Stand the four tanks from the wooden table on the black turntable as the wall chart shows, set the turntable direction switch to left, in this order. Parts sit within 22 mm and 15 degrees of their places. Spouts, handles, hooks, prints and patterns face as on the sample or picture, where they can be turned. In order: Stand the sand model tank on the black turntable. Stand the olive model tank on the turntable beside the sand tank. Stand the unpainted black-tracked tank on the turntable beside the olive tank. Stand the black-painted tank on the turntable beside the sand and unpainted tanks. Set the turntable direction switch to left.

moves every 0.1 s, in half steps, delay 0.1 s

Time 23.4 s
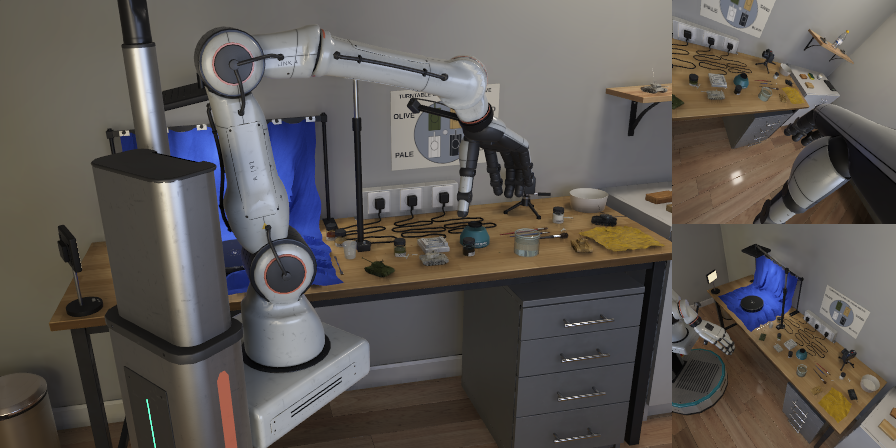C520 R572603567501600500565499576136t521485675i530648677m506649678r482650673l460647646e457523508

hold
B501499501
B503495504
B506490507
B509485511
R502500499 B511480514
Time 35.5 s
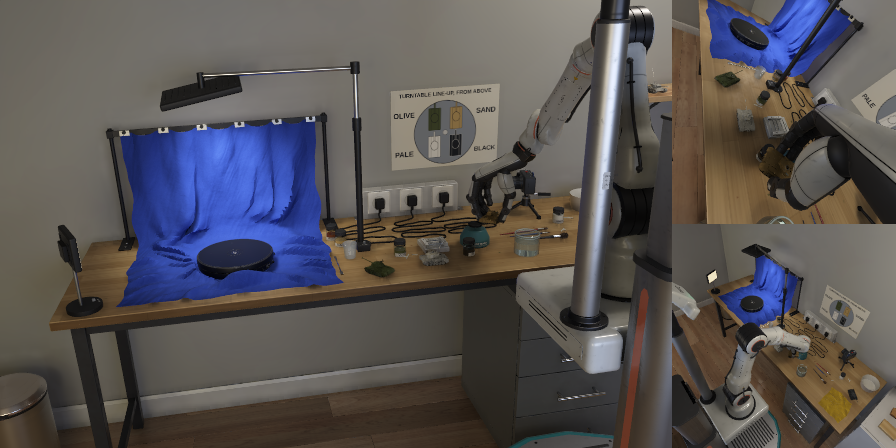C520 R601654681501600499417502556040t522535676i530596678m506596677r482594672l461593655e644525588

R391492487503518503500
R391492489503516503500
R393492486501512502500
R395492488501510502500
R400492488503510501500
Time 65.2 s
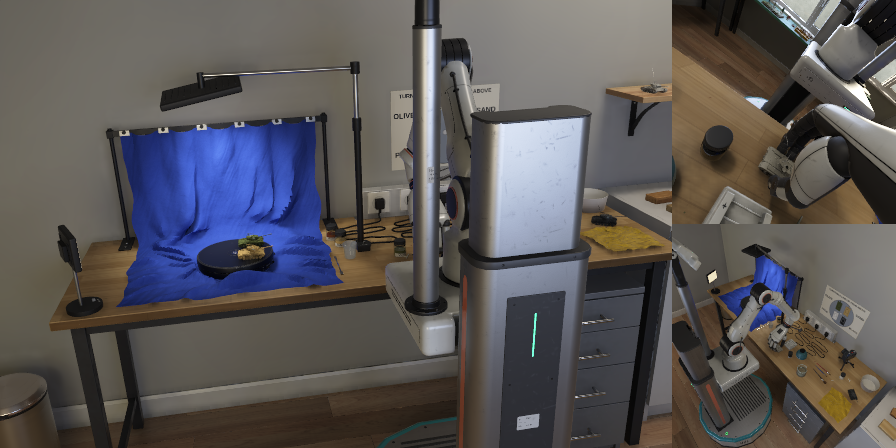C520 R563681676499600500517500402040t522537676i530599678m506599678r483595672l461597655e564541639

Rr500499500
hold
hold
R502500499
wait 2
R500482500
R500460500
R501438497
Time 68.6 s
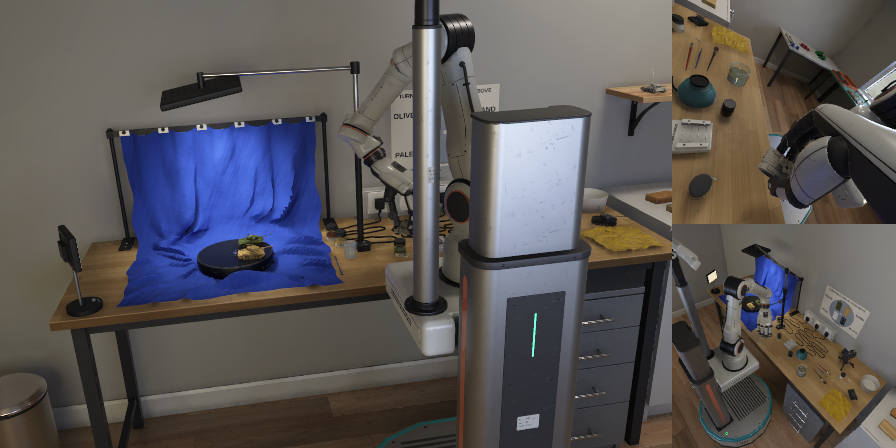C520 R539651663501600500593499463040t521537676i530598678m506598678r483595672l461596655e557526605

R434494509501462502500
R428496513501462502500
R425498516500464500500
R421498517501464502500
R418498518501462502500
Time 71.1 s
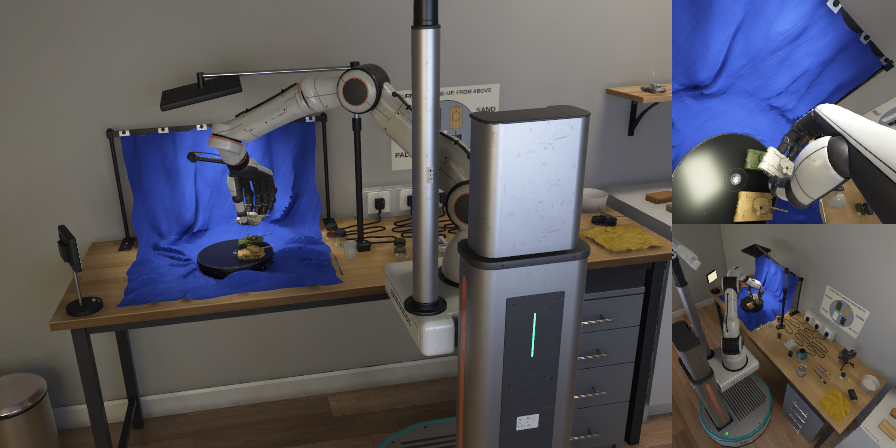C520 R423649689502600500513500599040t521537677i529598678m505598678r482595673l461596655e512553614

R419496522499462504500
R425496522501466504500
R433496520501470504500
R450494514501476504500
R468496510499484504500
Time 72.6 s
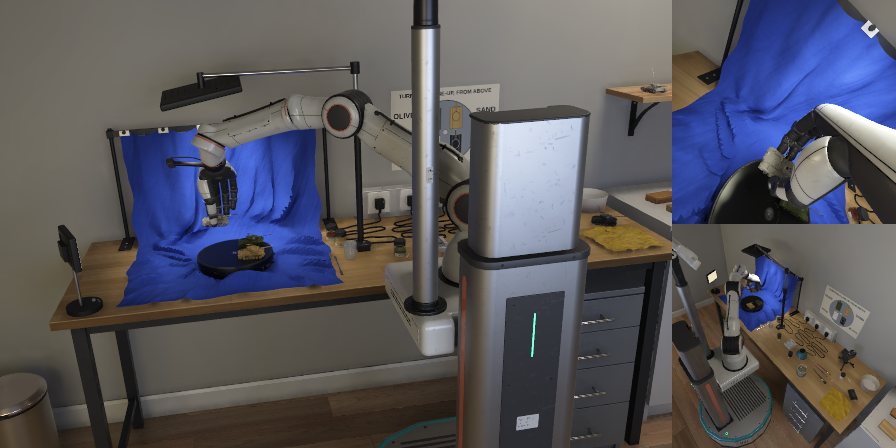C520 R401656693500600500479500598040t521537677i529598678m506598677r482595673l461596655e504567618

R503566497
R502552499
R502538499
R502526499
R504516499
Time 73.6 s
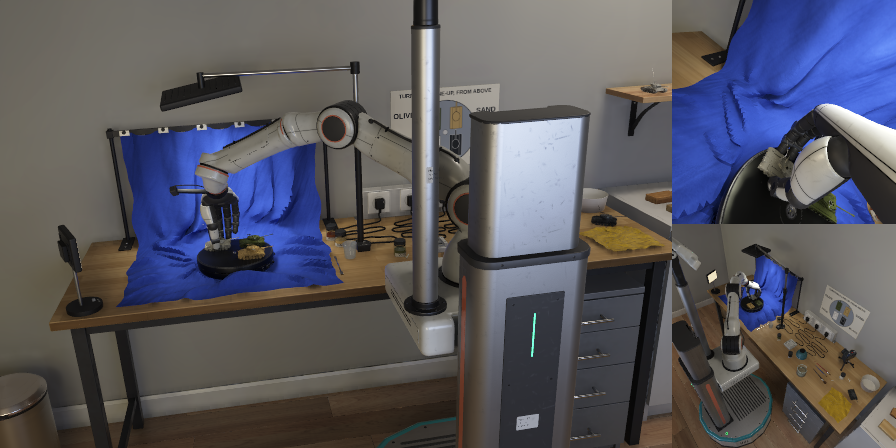C520 R401671693500600500479500598042t521535677i529599678m506598678r482595674l461596655e501572620

Rt500498500i500502500m500503500r500503499l500503500
Rt500497500i500503500m500503500r500503500l500504500
Rt500492500i500505500m500506500r500510499l500510500
Rt500494500i500504500m500504500l500510500
Rr500506499
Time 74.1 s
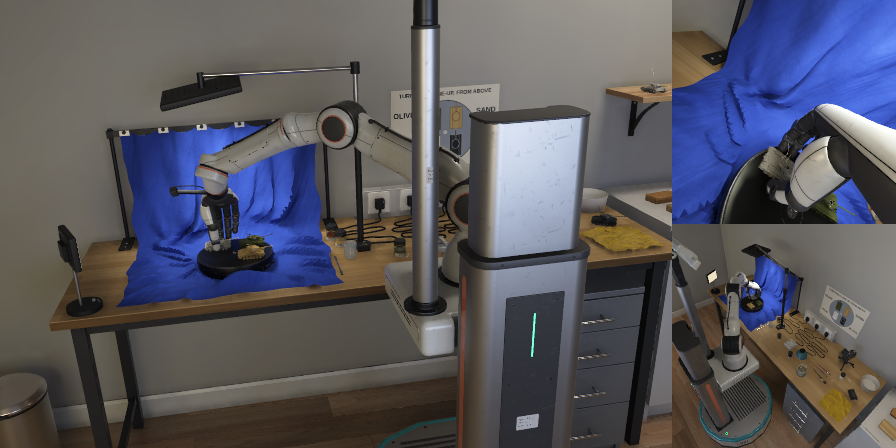C520 R401671693500600500479500598055t521528677i529605678m506605678r482606673l461607655e501572620

Rr500501500
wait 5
R504494499
hold
hold
hold
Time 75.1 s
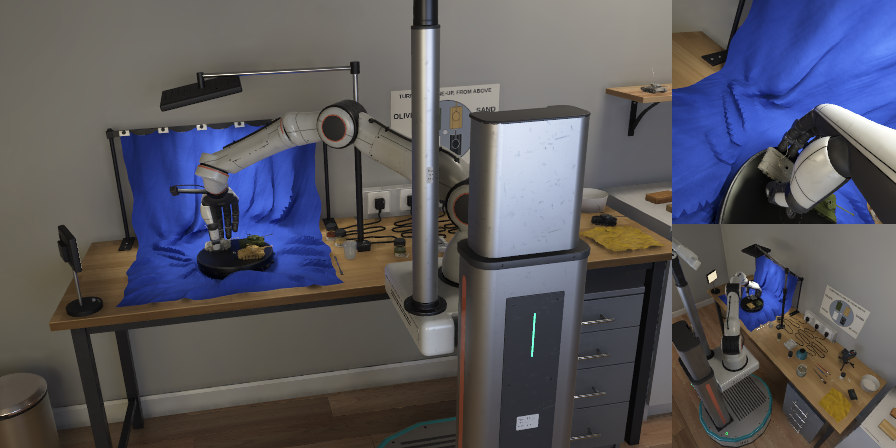C520 R401671693500600500479500598056t521528677i529605678m506605678r482607673l461609655e502572620

R501470497
R504436499
R508406498
R520400496500502500500
R550418492500508500500
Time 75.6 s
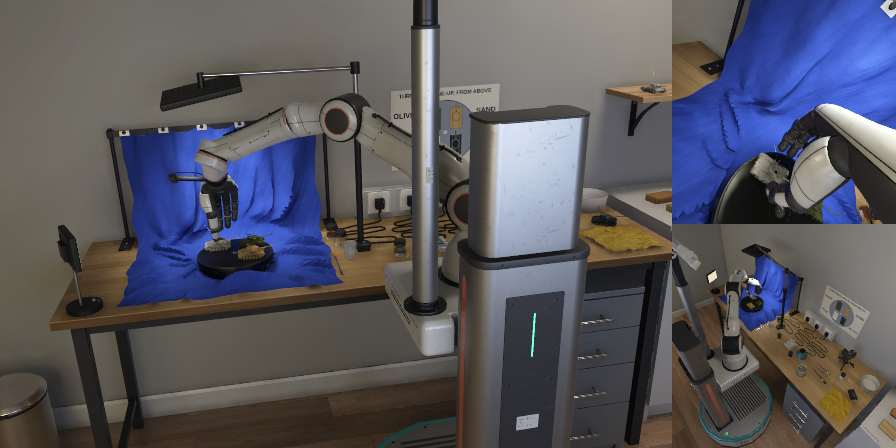C520 R402659693500600501479499598056t521528677i529605678m506605678r482607673l461609655e504566618

R582446488499514498500
R604474485499518498500
R613490485499520498500t500498500i500502500m500503500r500502500l500502500
R617500485499520498500t500495500i500505500m500505500r500505500l500505500
R615502486499518498500
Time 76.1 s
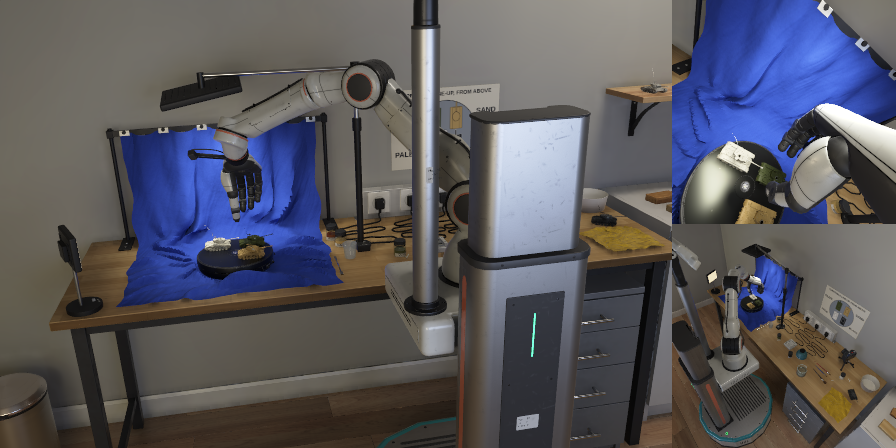C520 R423646690499600501492499600057t521527677i529606678m506606678r482607673l461610655e518547613

R615500486499518498500
R615500484499520496500
R617500485499520496500
R615502484499520496500
R615500484499520498500
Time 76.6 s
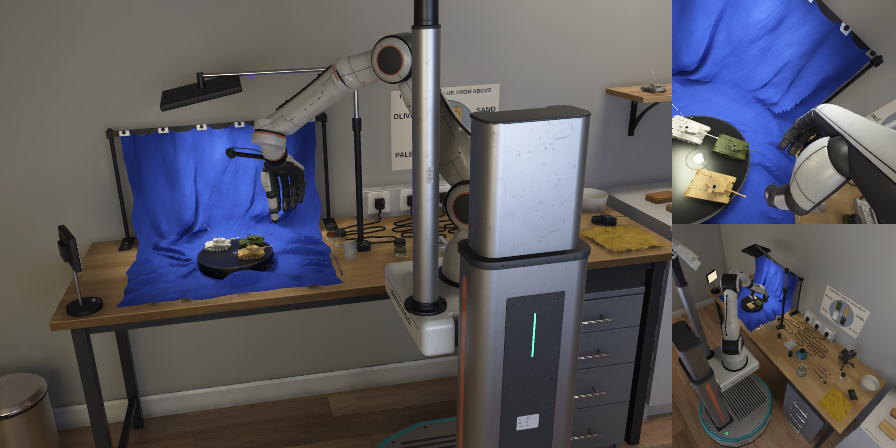C520 R456647686499600501511499599066t521523677i529610678m506610678r482611673l461614655e539532605

R615500486499520498500
R615500486499518496500
R617502485499520496500
R616502488499520498500
R616500494499518498500
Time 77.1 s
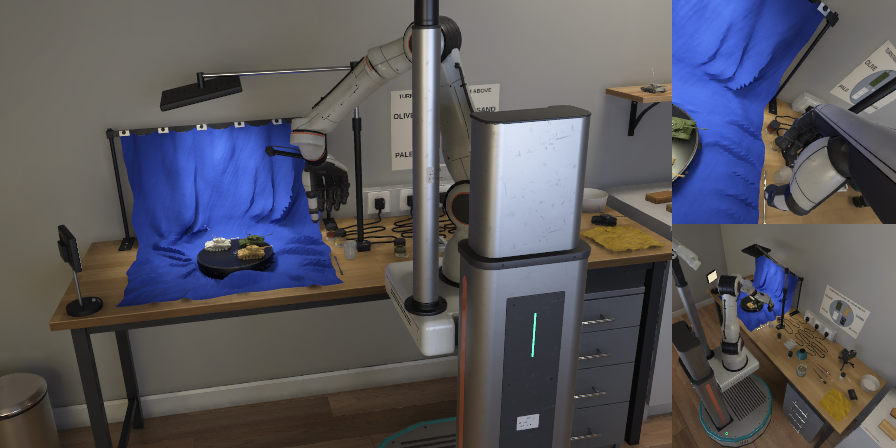C520 R484647682499600501527499596066t521523677i529610678m506610678r482611673l461614655e552526599

R616500500499516496500
R614500503499516496500
R616502509499516498500
R614500514499514498500
R613500518499512498500
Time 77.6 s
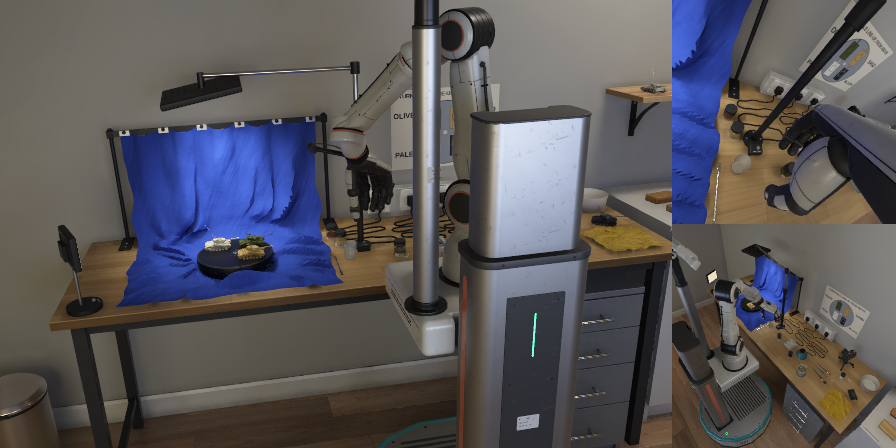C520 R517647683499600500542500591066t521523677i529610678m506610678r482611673l461614655e569522590

R614502522501510497500
R612502523501508496500
R613502524501508496500
R611504525501506497500
R612506527
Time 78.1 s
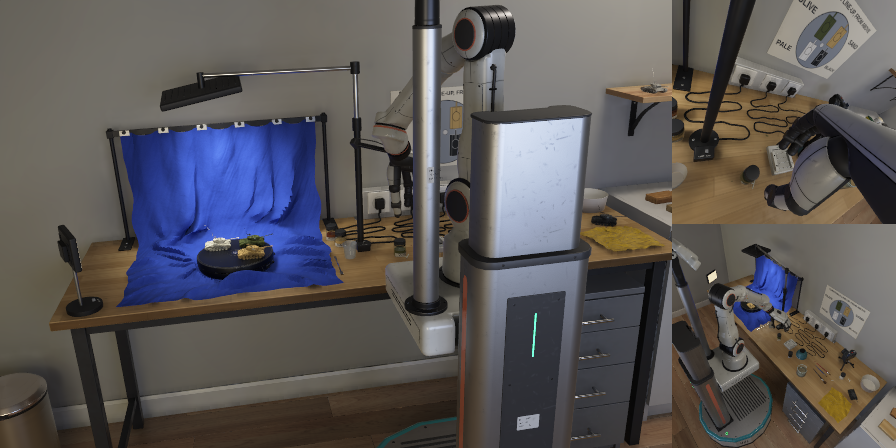C520 R544647688499600500548501588066t521523677i529610678m506610678r482611673l461614655e574522584

R610506528
R610506530501500497500
R610506530
R610506530501498497500
R610506530
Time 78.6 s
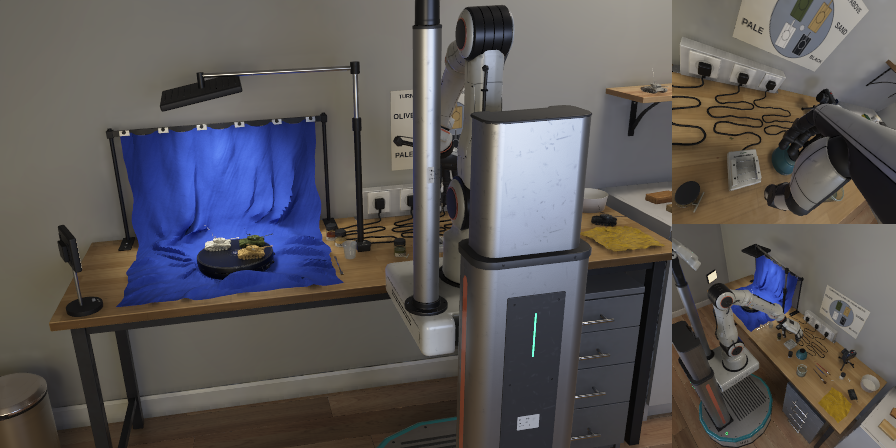C520 R577649697499600499548501588066t521523677i529610678m506610678r482611673l461614655e573522585

R610506530501498497500
R610506530501498497500
R609504530501498497500
R603504528501498497500
R598504525501498497500
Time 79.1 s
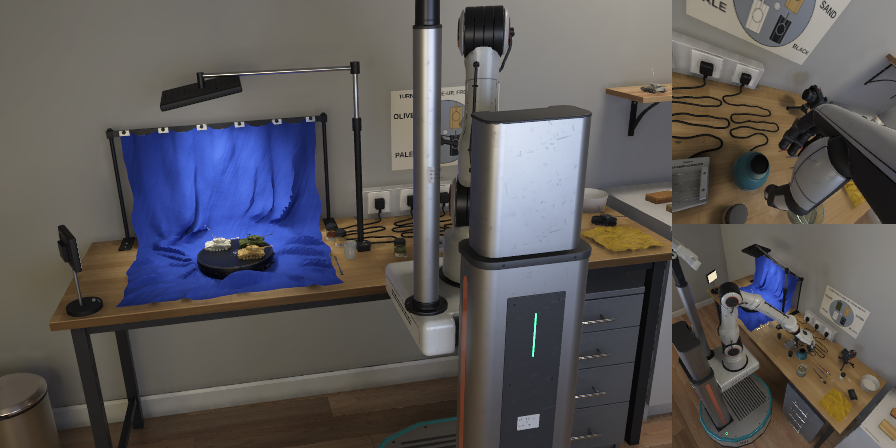C520 R606652705499600499546501589066t521523677i529610678m506610678r482611673l461614655e577523597

R591502523503498497500
R588500524503498497500
R585502523501498497500
R587504522502498499500
R591506523502498499500
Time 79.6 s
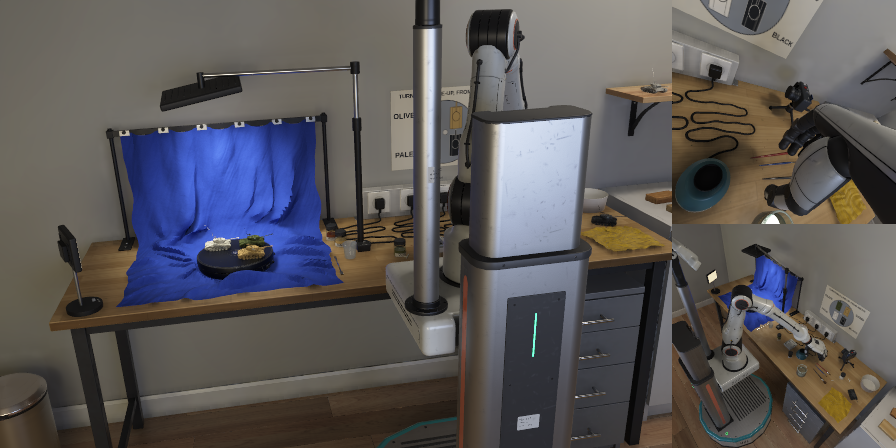C520 R629653712499600500544501590066t521523677i529610678m506610678r482611673l461614655e585526608

R598506525502498499500
R603506528501498497500
R606506529501498497500
R606506529501496497500
R607506531
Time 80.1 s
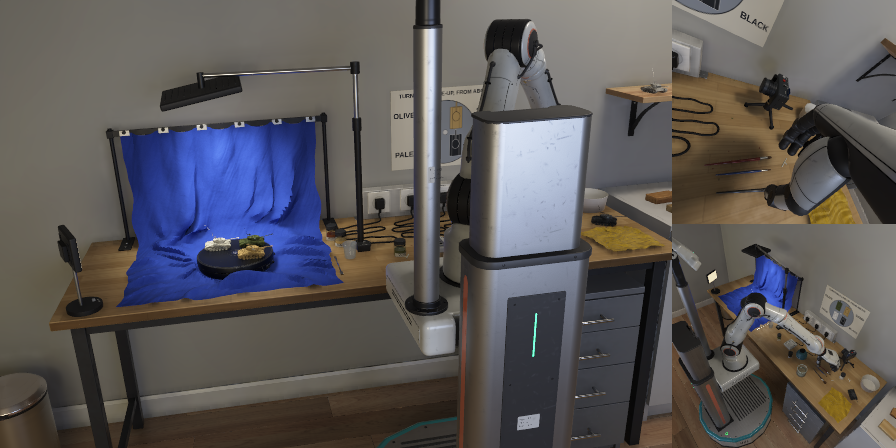C520 R657655719499600499541501591066t521523677i529610678m506610678r482611673l461614655e600533619

R607506531503498497500
R606506529504498499500
R608504528502498499500
R607504531501498497500
R607506531
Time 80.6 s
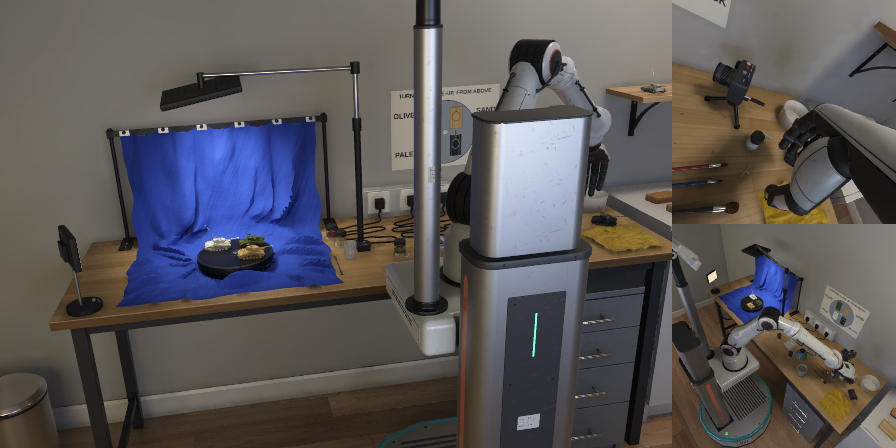C520 R686657728499600499539501592066t521523677i529610678m506610678r482611673l461614655e617548629

R602506528503498497500
R592504525
R576502522501498497500
R555502514
R530502509
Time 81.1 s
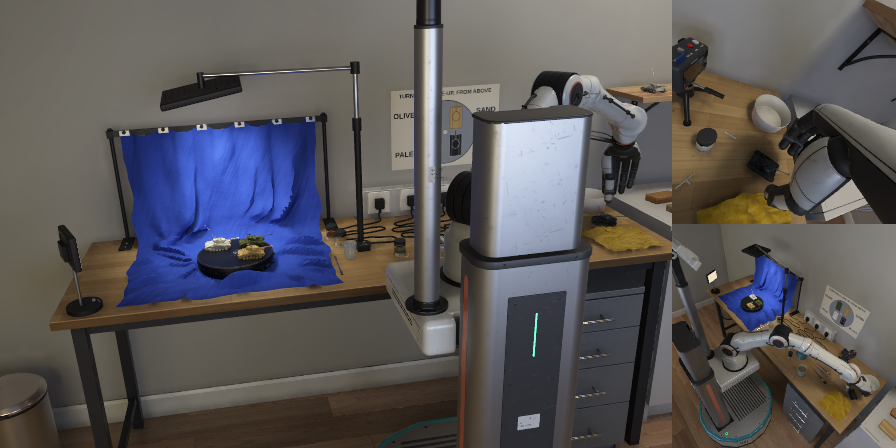C520 R710659734499600499536501593066t521523677i529610678m506610678r482611673l461614655e630564635

R511498503
hold
hold
hold
hold
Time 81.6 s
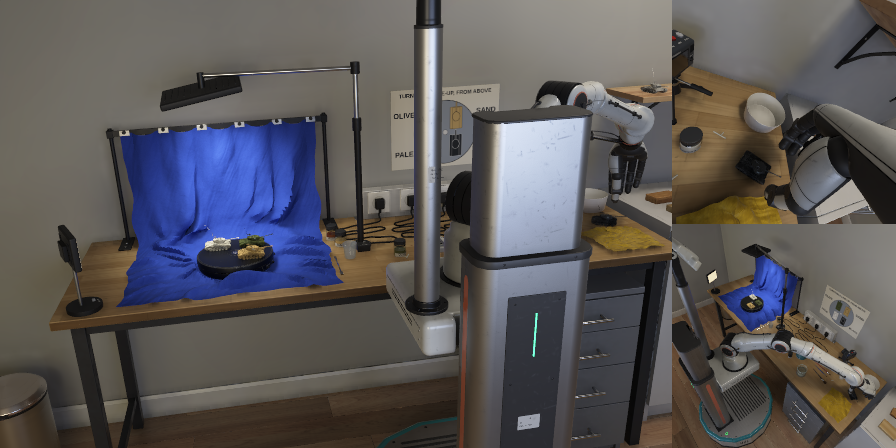C520 R714659735500600500537500593066t521523677i529610678m506610678r482611673l461614655e632568636

R497498499
R496498499
hold
hold
hold
R487516511
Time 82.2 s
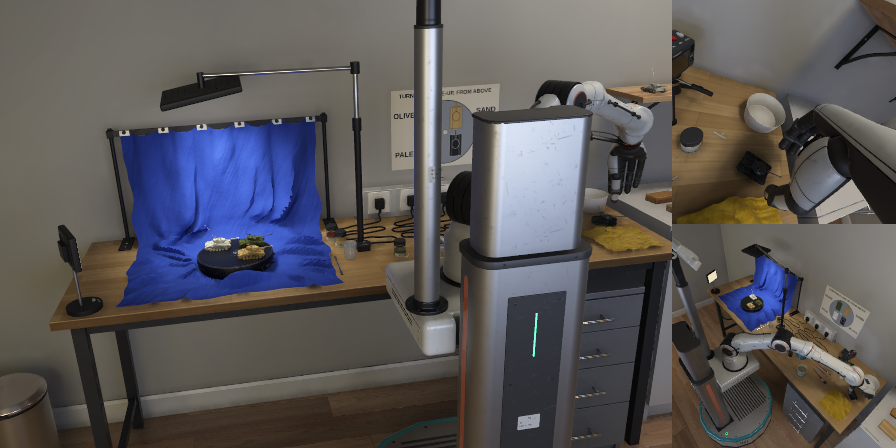C520 R713659736500600500537500593066t521523677i529610678m506610678r482611673l461614655e632568636

R478536524
R475560527
R481568521
R488566508
R496554501
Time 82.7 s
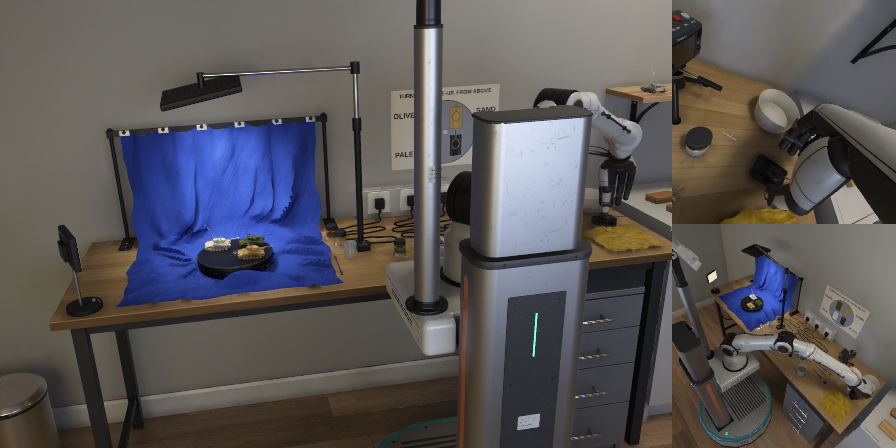C520 R709673741500600499537501593066t521523677i529610678m506610678r482611673l461614655e632573640

R499538498
R499528498
R497512499
hold
hold
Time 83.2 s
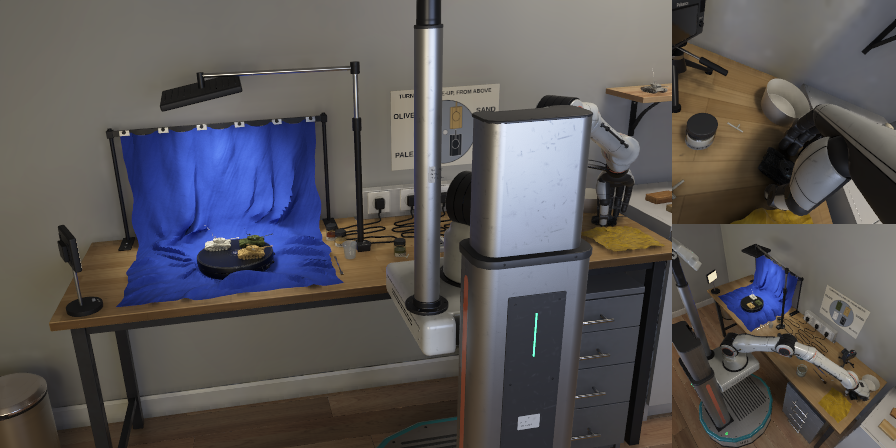C520 R709681741500600500537500593066t521523677i529610678m506610678r482611673l461614655e633578641

R499498498t500505500i500497500m500498500r500497500l500499500
Rt500510500i500492500m500492500r500492500l500493500
Rt500513500i500488500m500488500r500488500l500489500
Rt500511500i500488500m500488500r500488500l500489500
Rt500501500i500499500m499500500r500494500
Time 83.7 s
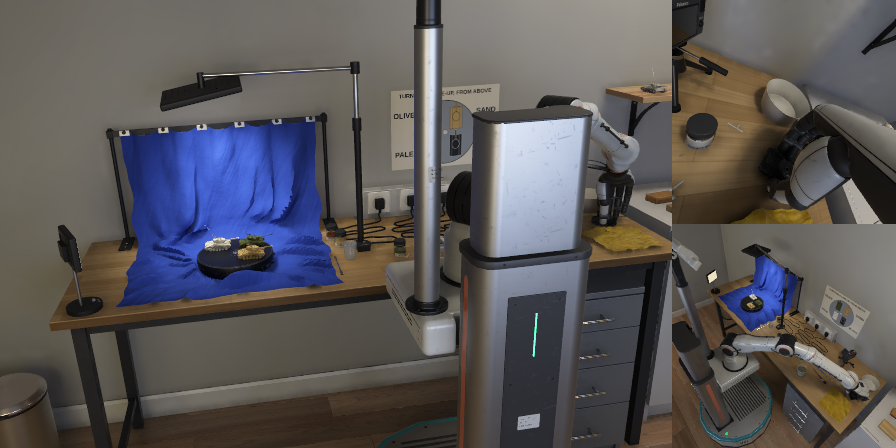C520 R709681741500600500537500593045t521534677i529600678m506600678r482601673l461605655e633578642

Rt501505498i500498499m500501499r500496500l500495500
Rt501510497i500496498m500500499
Rt501511498i500494499m500497500
Ri500494499m500498500r500498499
Ri500493499m500498500r500497499l500499500
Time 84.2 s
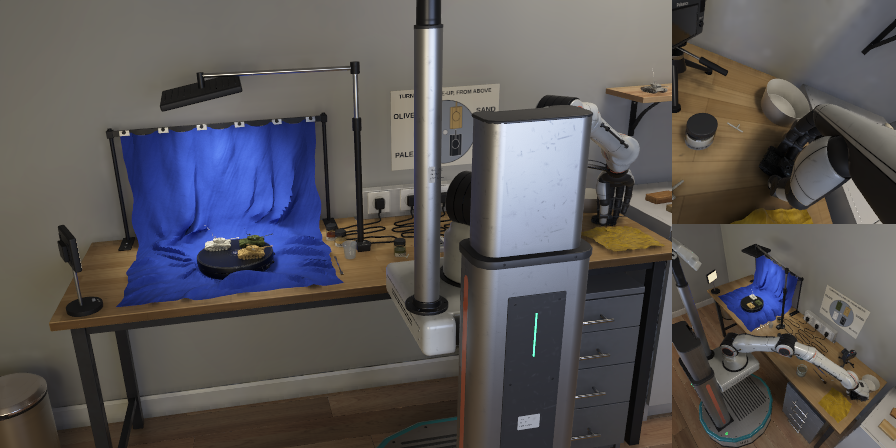C520 R709681741500600500537500593040t522537676i530599678m506599678r482596673l461599655e633578641

Rt500510498i500492499m500497499l500498500
Rr500498500
Rt500511498
R499492498
R499474498
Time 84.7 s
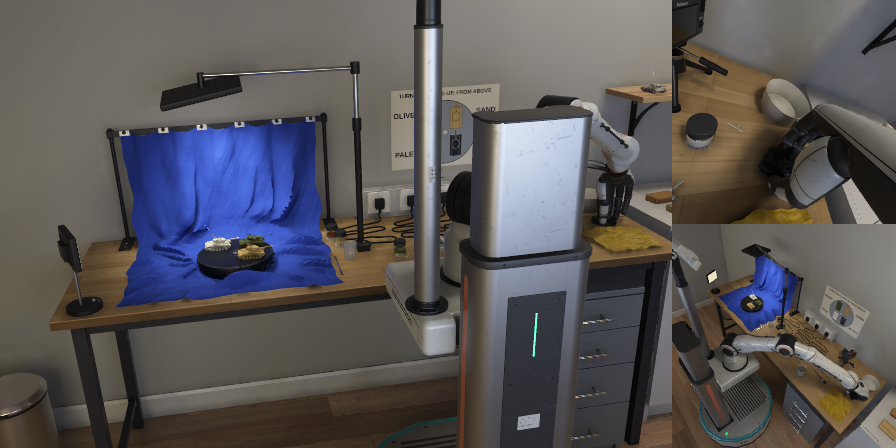C520 R709681741500600500537500593040t522537676i530598678m506598677r482596673l461597655e633578641

R499450498
R497424499
R496408495
R488410483
R476424466
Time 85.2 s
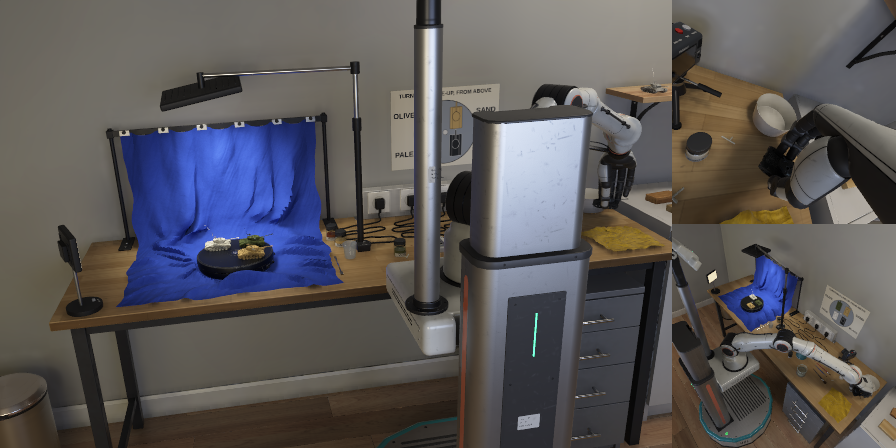C520 R708662740500600500537500593040t522537676i530599678m506598677r482596673l461597655e630567638

R461444445500498500500
R451462432
R451474432
R456480443499498503500
R467486456
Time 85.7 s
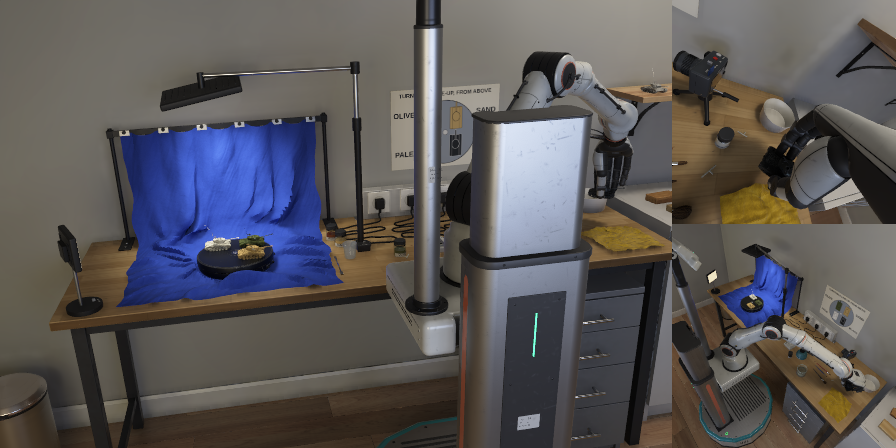C520 R697652724501600501536498593040t522537676i530598678m506598677r482596673l461597655e620547626

R478490469
R489494485498498501500
hold
hold
hold
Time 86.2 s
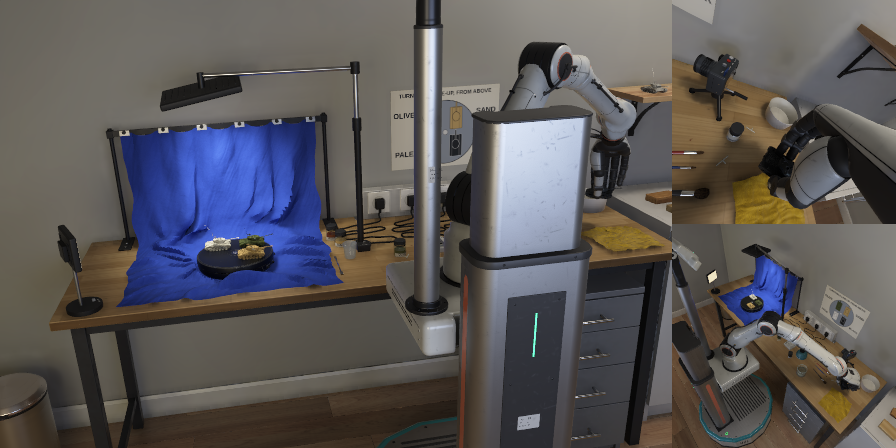C520 R694651721501600501535499594040t522537676i530598678m506598677r482596673l461597655e617544624

hold
Rt499511497r500497499
B500501500
B500505500
B499510500
B499516500
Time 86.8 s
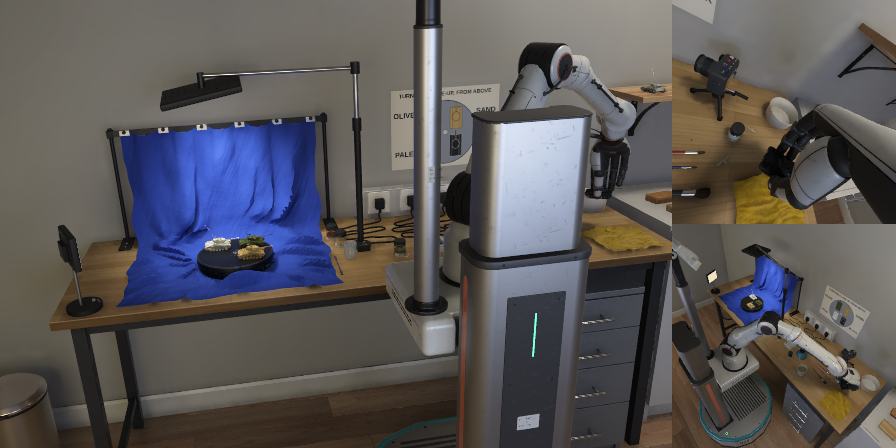C520 R693651720500600500535500594040t521537676i530598678m506598677r482596673l461597655e615544623

B499521500
B499526501
B498531501
B498536500
B498541500
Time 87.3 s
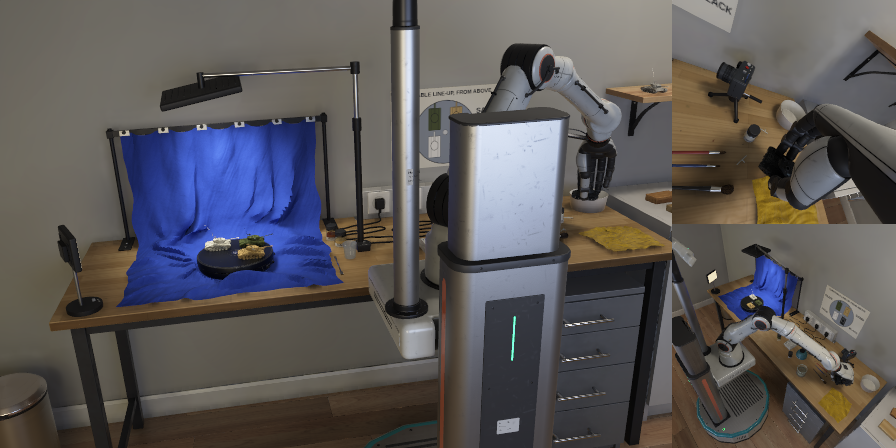C520 R679651717500600500535500594040t521537676i530598678m506598677r482596673l461597655e601544620

B498545501
B497549501
B497553501
B497557501
B497561501
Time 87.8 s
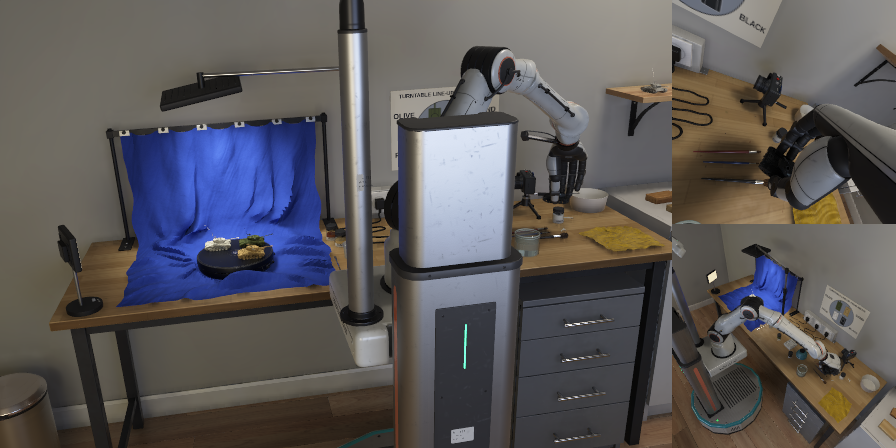C520 R653651712500600500534500594040t521537676i530598678m506598677r482595673l461597655e574544614

B497564501
B497566501
B496568501
B496570501
B496572501
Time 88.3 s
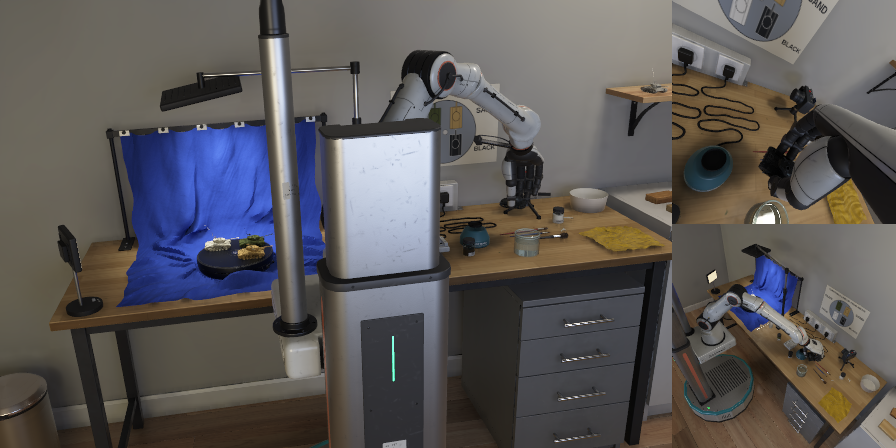C520 R617651704500600500534500594040t521537676i530598678m506598677r482596673l461597655e538544606

B496572501
B496573501
B497574501
B497575501
B496573501
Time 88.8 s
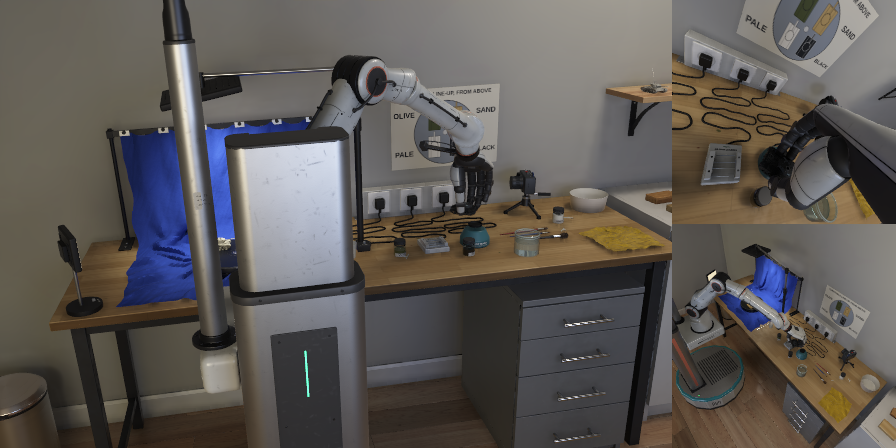C520 R582651696500600500534500594040t521537676i530598678m506598677r482595673l461597655e506544598

Rt499510498m500497499r501498499 B496572501
B496571501
B496571501
B496568501
B497566500
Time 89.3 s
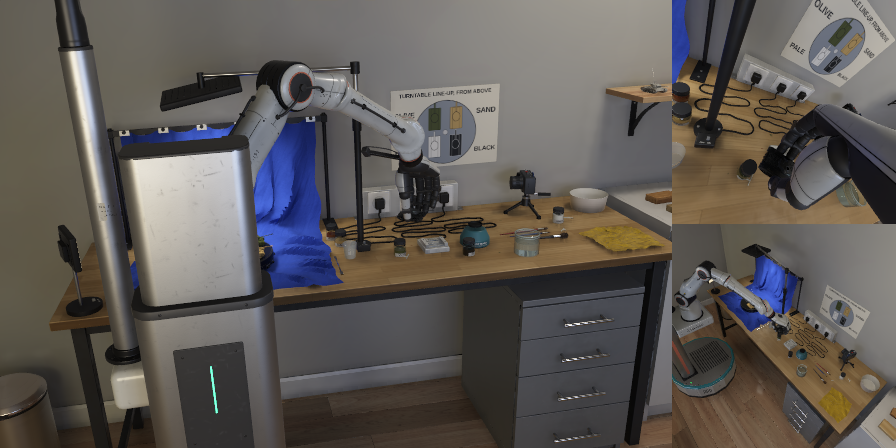C520 R539651686500600500533499594040t521536676i530598678m506598677r483596672l461597655e461544587

B497563500
B497561501
B497557501
B497554501
B497549501
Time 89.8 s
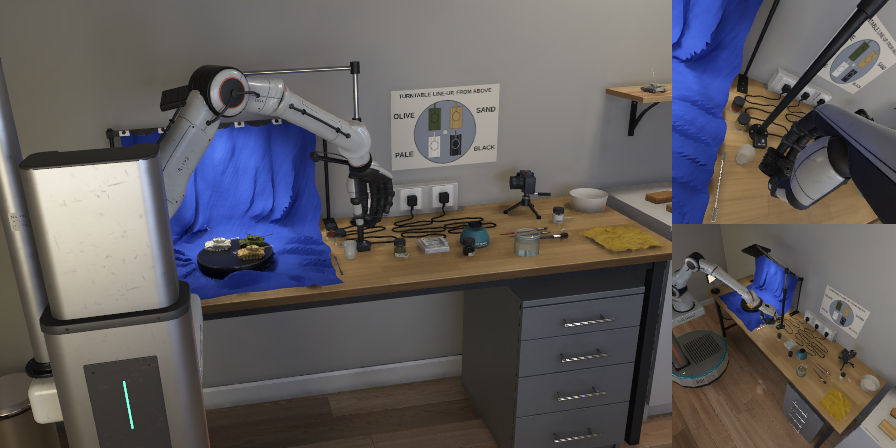C520 R509651679500600500533499594040t521536676i530598678m506598677r483596672l461597655e435544581

B498545501
B498540500
Rt500511498r500499500 B498536500
B498531501
B499526501
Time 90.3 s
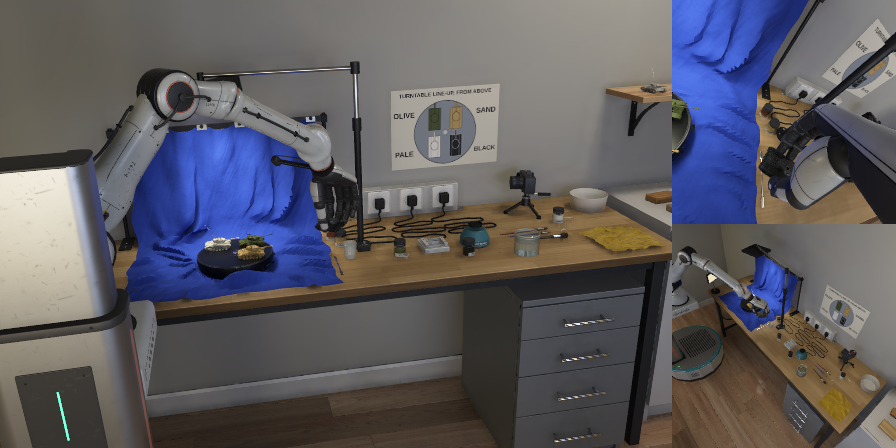C520 R484651673500600501533499594040t521536676i530598678m506598677r483596672l461597655e408544574

B499521500
B499515500
B499510500
hold
hold
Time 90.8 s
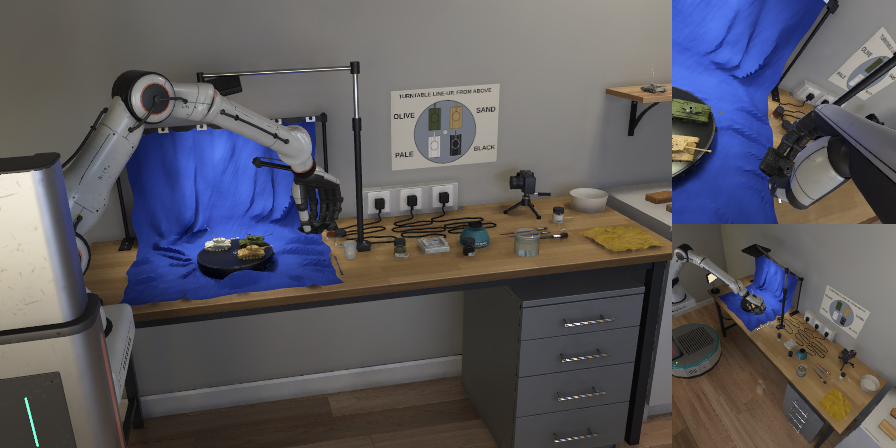C520 R475651671500600500533499594040t521536676i530598678m506598677r483596673l461597655e401544572

hold
hold
hold
R470494497500494500500
R438490497500486500500
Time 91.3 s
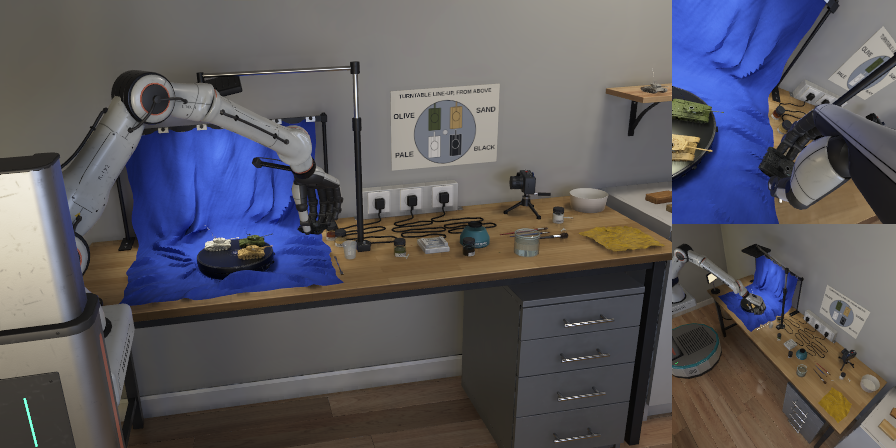C520 R475651671500600500532500595040t521536676i530598678m506598677r483596673l461597655e400543572

R409484498500480500500
R394484498500476500500
R388488498498476501500
R387492501499478503500
R385494503499478503500
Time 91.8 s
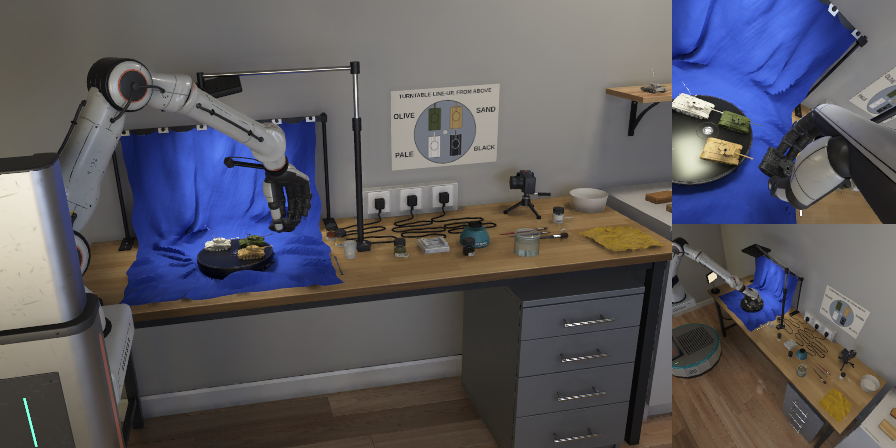C520 R452649670501600500516500599040t521536676i530598678m506598677r483596673l461597655e390536568

R385496503499478503500t501510498
R385498503501476502500
R385498503501474502500
R396498502499472503500
R406498503499472503500
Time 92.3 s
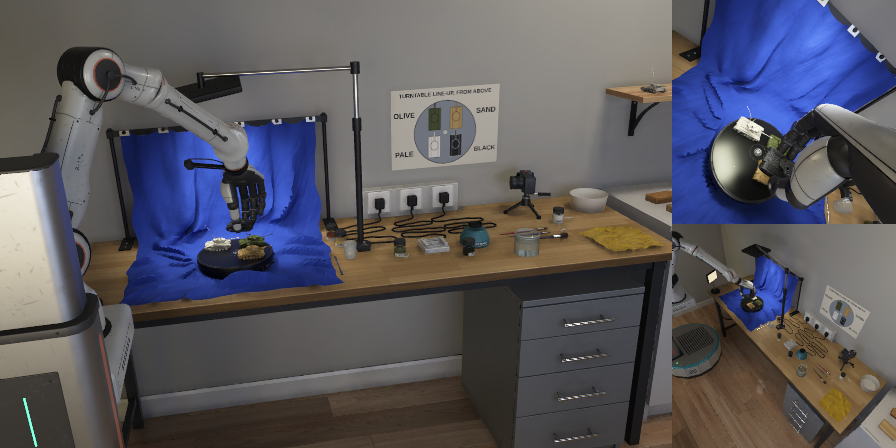C520 R421648672501600500494500600040t521536676i530598678m506598677r483596673l461597655e379531565

R431498501501480502500
R454498500501486504500
R477496499
R494498500499498503500
hold
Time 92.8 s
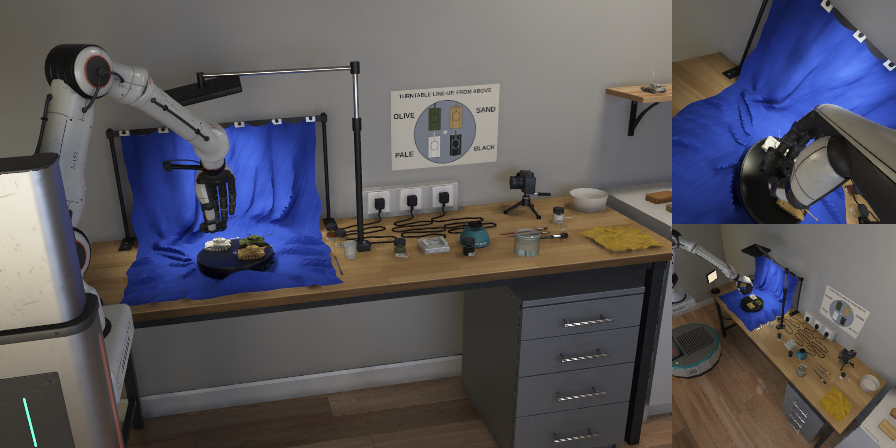C520 R405648672500600500477500597040t521536676i530598678m506598677r483596673l461597655e375530564

hold
R501522497
R501548497503500501500
R501568497
R501572497
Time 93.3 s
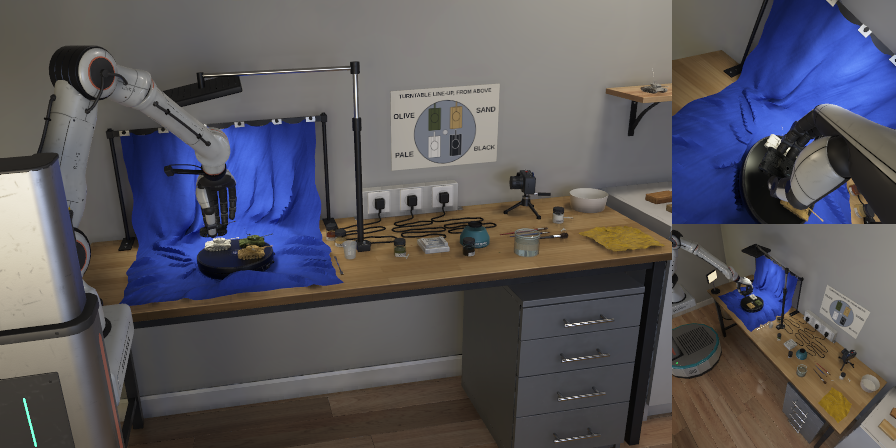C520 R405655672499600500477500597040t521536676i530598678m506598677r483596673l461597655e378532568

R499564498
R499546498
R499532498
R499524498
R499514498
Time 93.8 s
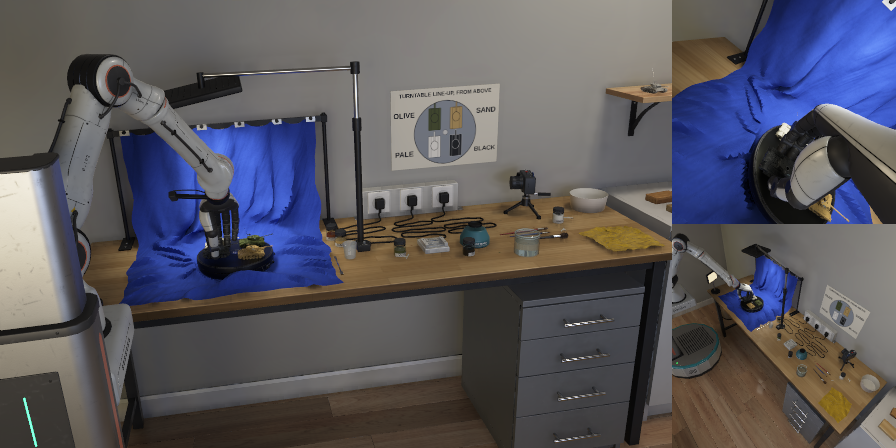C520 R405670672499600500477500597040t521536676i530598678m506598677r483596673l461597655e382536575

R500506500t501508499i499494499
R500500500t500503500i500498500m500499500r500499500
Rt500499500i500501500m500501500r500501500l500501500
Ri500502500m500502500r500502500l500502500
Rt500499500i500502500m500502500r500503500l500503500
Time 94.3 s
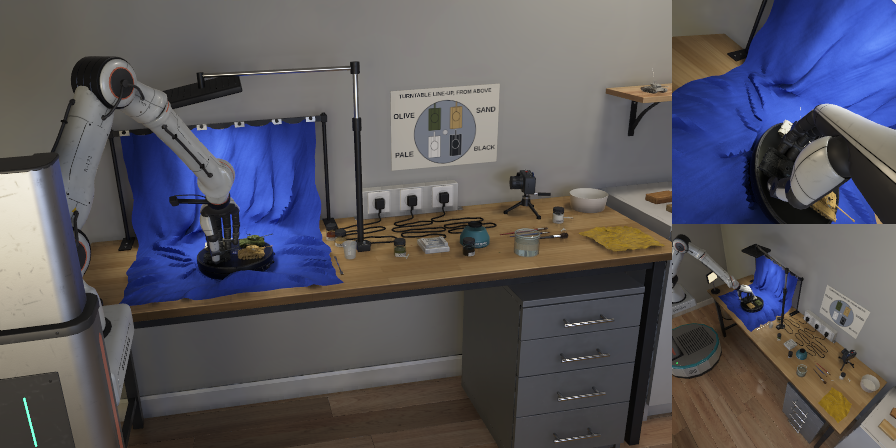C520 R405671672499600500477500597043t521535677i530599678m506599677r483597673l461597655e382537575

Rt500498500i500502500m500503500r500503500l500503500
Rt500494500i500505500m500506500r500507500l500507500
Rt500494500i500505500r500507500l500510500
Rt500495500
hold
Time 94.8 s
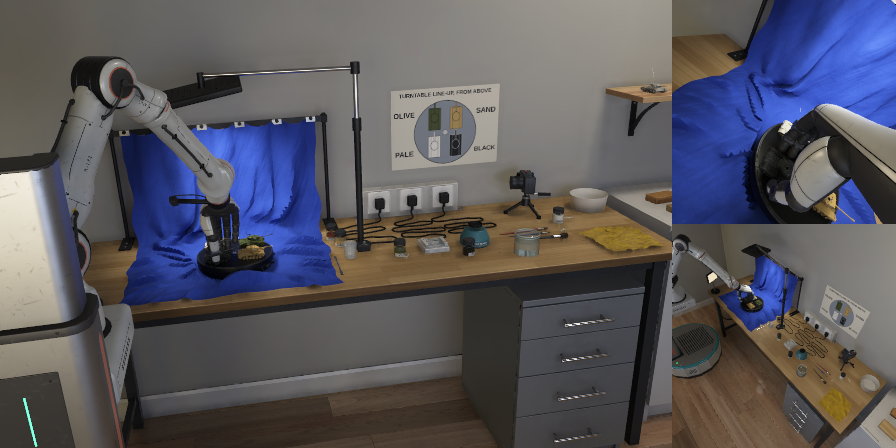C520 R405671672499600500477500597055t521529677i530605678m506605677r482605673l461608656e382537575

hold
Rm500500501
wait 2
R499474498
R499444498
R499416498
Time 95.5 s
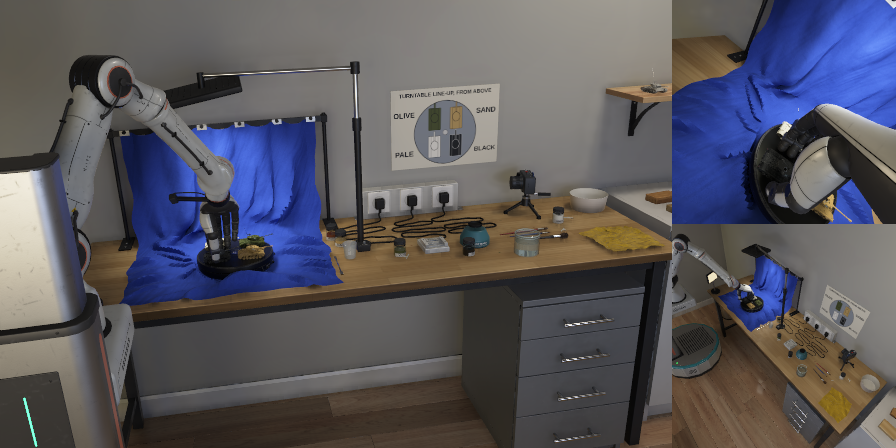C520 R405666673499600501477499597057t521527677i530606678m506606678r482606673l461609655e380535572

R506406498498500501500
R531412505496502508500
R561430512495506518500
R590462517494510527500
R605490521493512530500
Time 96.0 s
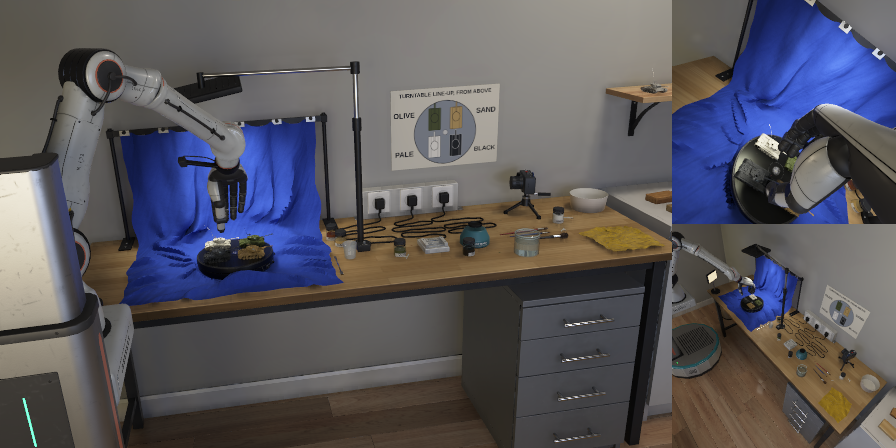C520 R413646674491600499480499598057t521527677i530606678m506606678r482606673l461609655e380532567

R610504521493514532500
R610506521496514533500
R605508521498512532500
R600514518497512530500
R588526513499510530500
